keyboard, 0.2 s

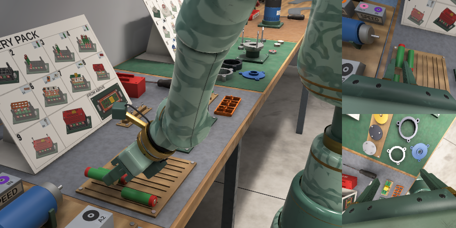R 193 263 1294, 0 100 0, 98 0 20, 110. L -113 422 620, -63 71 30, 44 2 90, 20. Base. Camera 467, 0 42 91, 100 0 0

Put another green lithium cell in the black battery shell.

L> r45 k6 e5 x8
